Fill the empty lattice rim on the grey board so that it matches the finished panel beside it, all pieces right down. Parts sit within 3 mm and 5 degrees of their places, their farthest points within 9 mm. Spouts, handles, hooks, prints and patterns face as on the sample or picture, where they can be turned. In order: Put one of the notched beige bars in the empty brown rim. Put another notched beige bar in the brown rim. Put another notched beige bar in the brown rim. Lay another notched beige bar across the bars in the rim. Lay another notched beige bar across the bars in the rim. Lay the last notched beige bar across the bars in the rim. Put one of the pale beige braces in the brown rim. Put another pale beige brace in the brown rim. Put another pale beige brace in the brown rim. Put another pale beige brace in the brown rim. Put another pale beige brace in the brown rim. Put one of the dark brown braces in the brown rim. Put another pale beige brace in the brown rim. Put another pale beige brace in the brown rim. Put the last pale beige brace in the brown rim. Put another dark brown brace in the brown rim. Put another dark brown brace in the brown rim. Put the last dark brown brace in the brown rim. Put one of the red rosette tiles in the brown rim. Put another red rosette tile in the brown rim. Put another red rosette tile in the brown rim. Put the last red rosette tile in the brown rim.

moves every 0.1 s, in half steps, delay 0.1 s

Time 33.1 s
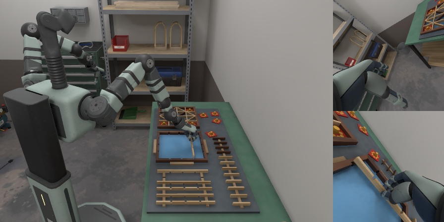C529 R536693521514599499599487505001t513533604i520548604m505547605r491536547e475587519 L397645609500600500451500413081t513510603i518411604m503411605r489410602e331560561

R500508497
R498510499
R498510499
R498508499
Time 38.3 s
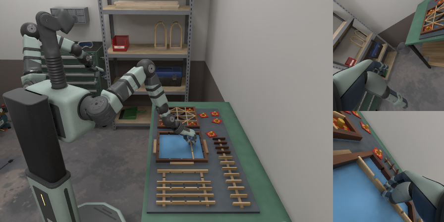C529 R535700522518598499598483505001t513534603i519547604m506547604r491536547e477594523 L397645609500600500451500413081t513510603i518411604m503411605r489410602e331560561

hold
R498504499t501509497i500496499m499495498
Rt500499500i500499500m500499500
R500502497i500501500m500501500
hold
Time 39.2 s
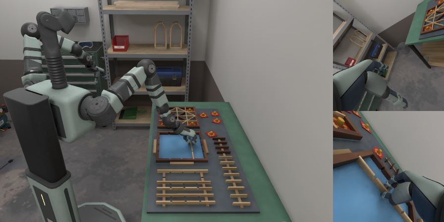C529 R535700521517599498598483505005t513531603i519550605m506549605r491536547e477594523 L397645609500600500451500413081t513510603i518411604m503411605r489410602e331560561

R497464495502498501500t500497500r500499502e486470492
R494458488502494501500t500496500i500502500m500502500r500499504e491462483
R492462468499484502500t500496501i501501500m499502500r500499504e505458465
R488472447498472503500r500499505
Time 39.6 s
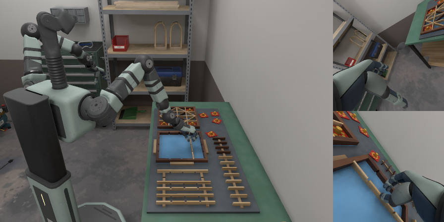C529 R535692520517599499598484509013t513527603i519553605m506553605r492535550e474588521 L397645609500600500451500413081t513510603i518411604m503411605r489410602e331560561

R486486435498466503500i501501501r500499504
R485494429498464503500r500499504
R485498429498464503500
R485498429498462503500
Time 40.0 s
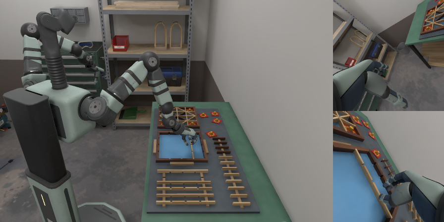C529 R532690506514599501594487532017t512525604i520554606m505554605r492534555e482580507 L397645609500600500451500413081t513510603i518411604m503411605r489410602e331560561

R484500431496462505500
R482500432498462503500
R482498432498460503500
R482498432498460503500
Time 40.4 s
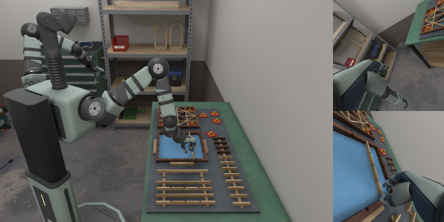C529 R529690491511599502582490556017t512525604i520554606m505554605r492534555e492580485 L397645609500600500451500413081t513510603i518411604m503411605r489410602e331560561

R482498432498460503500
R481498434498462503500
R482498432498462503500
R482500432498462503500
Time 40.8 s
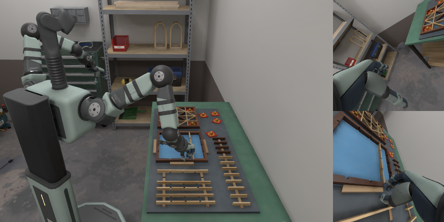C529 R526690477508600503563493578017t512525604i520554606m505554605r492534555e496584470 L397645609500600500451500413081t513510603i518411604m503411605r489410602e331560561

R482500432498464503500
R482498432498464503500
R484498431498464503500
R482500432498464503500e502520453
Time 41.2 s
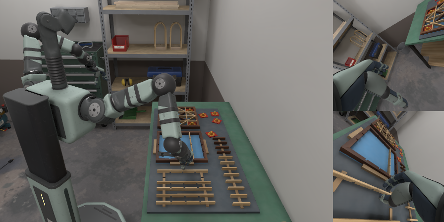C529 R523690462505600503539496592017t512525604i520554606m505554605r492534555e498589461 L397645609500600500451500413081t513510603i518411604m503411605r489410602e331560561

R482500432498462503500e497516446
R484500436498464503500e498522455
R486504440498468503500e502530463
R486510448498472503500e500530464
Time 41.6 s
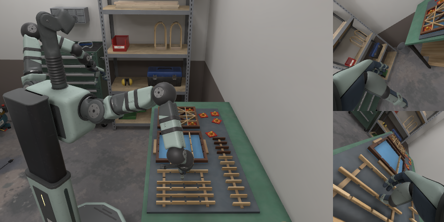C529 R520690448502600502514498599017t512525604i520554606m505554605r492534555e498593451 L397645609500600500451500413081t513510603i518411604m503411605r489410602e331560561

R489516463498478503500e498522470
R493518479499488502500e497516478
R496516489
R495510496500498500500
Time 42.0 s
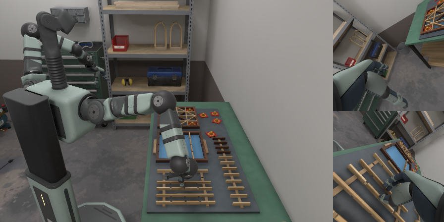C529 R518693441500600501500499600017t512525604i520554606m505554605r492534555e498599444 L397645609500600500451500413081t513510603i518411604m503411605r489410602e331560561

R498504499
hold
hold
hold
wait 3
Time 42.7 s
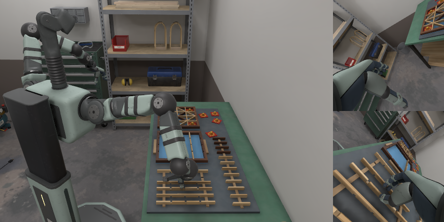C529 R518695441500600501499499600017t512525604i520554606m505554605r492534555e498600443 L397645609500600500451500413081t513510603i518411604m503411605r489410602e331560561

R497508500
R497516498498500499500
R497520498
R497518500t500501500i500498499
R497514500t500502499i500497499
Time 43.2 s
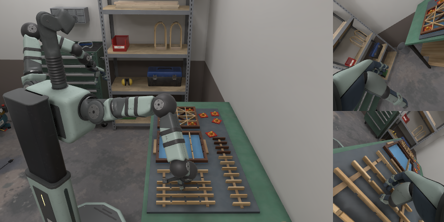C529 R518698441500600500499500600017t512525604i520554606m505554605r492534555e498602443 L397645609500600500451500413081t513510603i518411604m503411605r489410602e331560561

R498508499t501506499i499496499m500498500r500500499
Rt500501500i500499500r500499500
Rt500502500m500499500r500500499
Rt500498501r500500501
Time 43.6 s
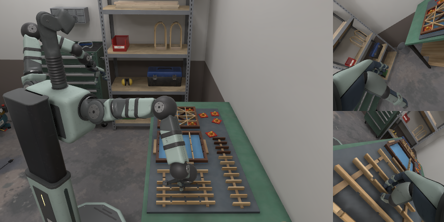C529 R518700441500600500499500600011t513528604i520551605m505553605r492534555e499603442 L397645609500600500451500413081t513510603i518411604m503411605r489410602e331560561

Rt500502501i500497501m500497501
Rt500503500i500496500m500496500
Rt500505500i500495500m500495500
Rt500505500i500494500m500495500
Rt500504500i500495500m500495500
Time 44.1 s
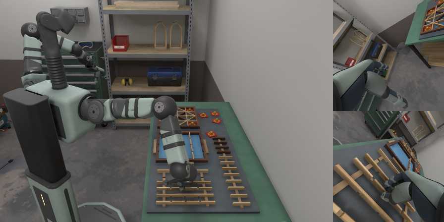C529 R518700441500600500499500600005t513530604i520548605m505549605r492534556e499603442 L397645609500600500451500413081t513510603i518411604m503411605r489410602e331560561

Rt500499500i500500499m500495500
Rt500506498i499496498m500498499r500500499
Rt501513496i498494498m500497498r500500497
Rt502518493i498492497m499496496
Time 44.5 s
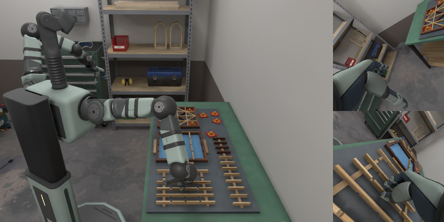C529 R518700441500600500499500600003t513530605i520546605m505545606r492534556e499603442 L397645609500600500451500413081t513510603i518411604m503411605r489410602e331560561

Rt501516494m499495497
R497490500i498491497m499493497r500500498
R497478500m500493497r500500498
R497470500r500500498
